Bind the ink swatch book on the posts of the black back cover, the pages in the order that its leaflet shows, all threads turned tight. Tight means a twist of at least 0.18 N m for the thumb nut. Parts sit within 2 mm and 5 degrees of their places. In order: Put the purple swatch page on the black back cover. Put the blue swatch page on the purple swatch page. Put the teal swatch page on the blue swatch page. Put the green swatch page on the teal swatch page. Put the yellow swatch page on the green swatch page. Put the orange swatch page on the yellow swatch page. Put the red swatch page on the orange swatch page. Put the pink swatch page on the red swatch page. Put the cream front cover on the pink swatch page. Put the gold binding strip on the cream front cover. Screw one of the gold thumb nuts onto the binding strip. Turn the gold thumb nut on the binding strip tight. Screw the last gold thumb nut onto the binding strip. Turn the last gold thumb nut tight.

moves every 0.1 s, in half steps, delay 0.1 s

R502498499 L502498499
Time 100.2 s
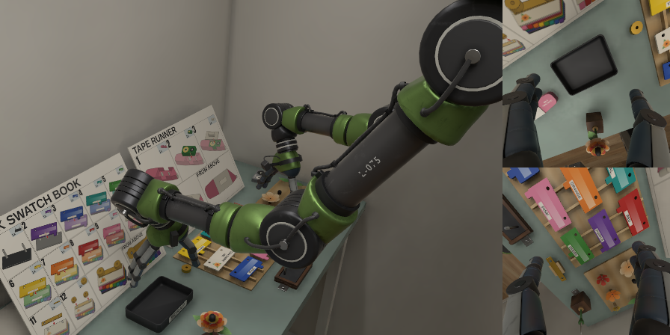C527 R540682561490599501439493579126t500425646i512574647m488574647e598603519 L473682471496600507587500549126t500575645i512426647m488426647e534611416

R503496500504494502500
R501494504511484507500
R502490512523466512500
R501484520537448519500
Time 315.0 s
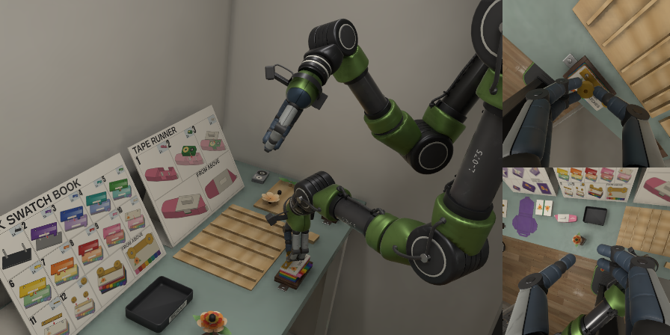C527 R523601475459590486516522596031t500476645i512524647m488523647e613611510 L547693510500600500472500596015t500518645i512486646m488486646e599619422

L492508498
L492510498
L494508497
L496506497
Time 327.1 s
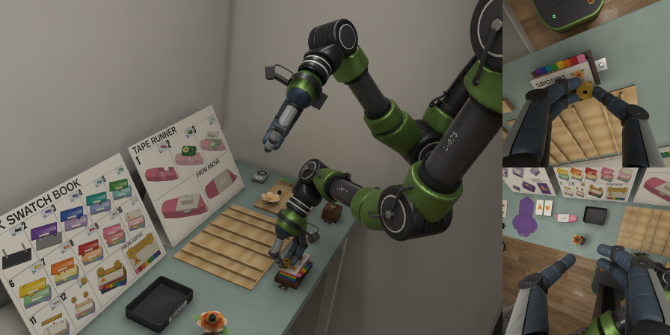C527 R523601475459590486516522596031t500476645i512524647m488523647e613611510 L545698509501600500416500445014t500516644i512485646m488485646e591616443

L503500501501624502500t500488496i500510496
L503500501501624502500
L503500501501624502500
L503500501504618503500
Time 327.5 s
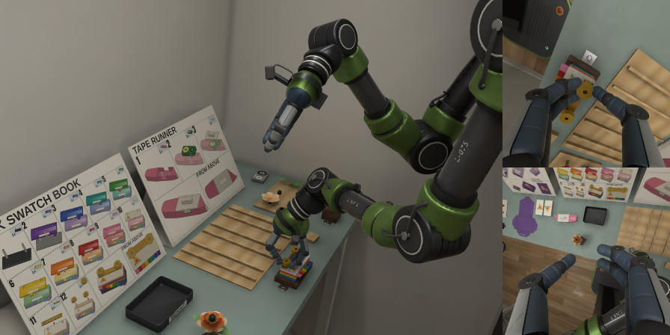C527 R523601475459590486516522596031t500476645i512524647m488523647e613611510 L545698509501600499401501512014t500517644i512485646m488485646e595618432

L503498501504604503500
L503498501504582503500t500493498i500506498m500505499
L502498499503552501500t500499500i500501500m500501500
Lt500501500i500499500m500499500
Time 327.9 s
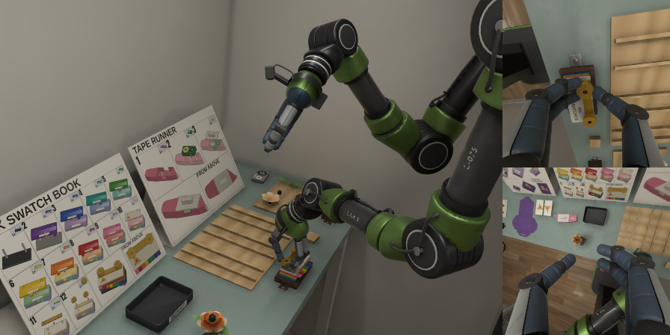C527 R523601475459590486516522596031t500476645i512524647m488523647e613611510 L545698509500600499426501567015t500517645i512485646m488485646e598619424

Lt500502500i500498500m500498500
L502498499501490502500t500503500i500497500m500497500
L502496499500460500500t500505500i500494500m500494500
L502496499500426500500t500505500i500494500m500493500
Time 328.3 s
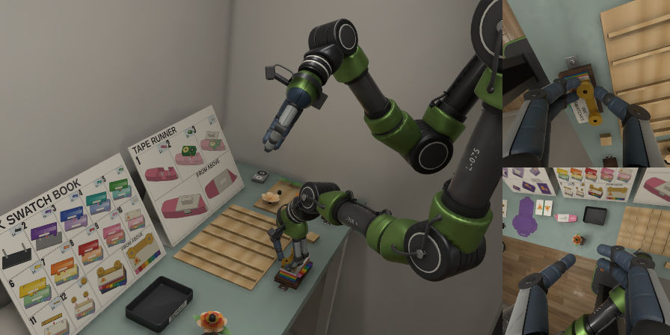C527 R523601475459590486516522596031t500476645i512524647m488523647e613611510 L545698509500600500433500574020t500519645i512483646m488483646e598619424

L501496502500394500500m500495500
L500498500501374502500
L499496503499362503500
L500498500499356503500
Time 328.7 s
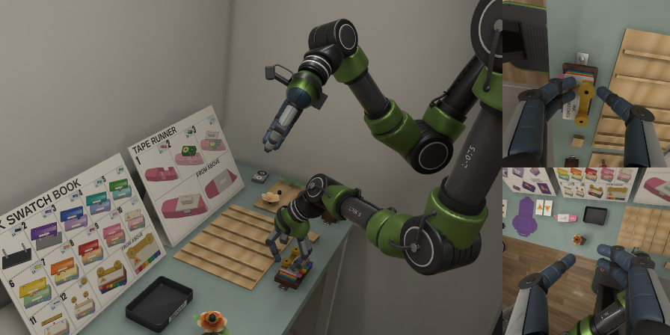C527 R523601474459590486516522596031t500476645i512524647m488523647e613611510 L545698509501600500405501532030t500524645i512477646m488477646e597619428

L501496502499352503500
L500498500498350501500
L500498500498350501500
L502498499499350498500
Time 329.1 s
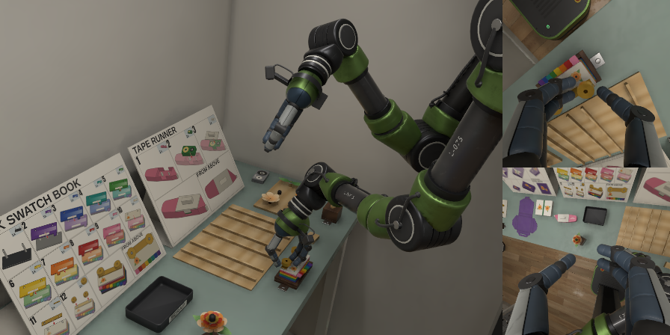C527 R523601475459590486516522596031t500476645i512524647m488523647e613611510 L545698509500600501413500451031t500524645i512477646m488476646e592616441

L503496498499350498500
L503496498499350498500
L503496498499350498500
L503498498499350498500
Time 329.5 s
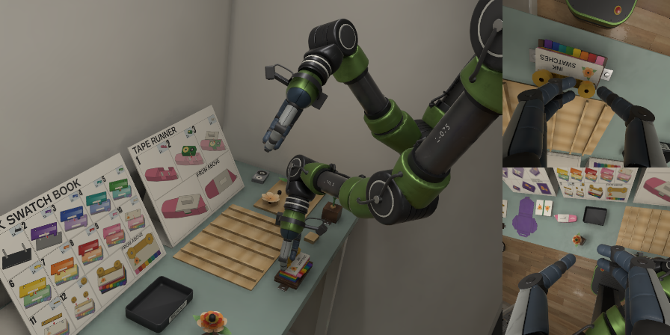C527 R523601475459590486516522596031t500476645i512524647m488523647e613611510 L545698509499600501480501402031t500524645i512477646m488476646e584611453

L503498498501350497500
L503498498501350497500
L503498498503350496500
L503498498503350496500
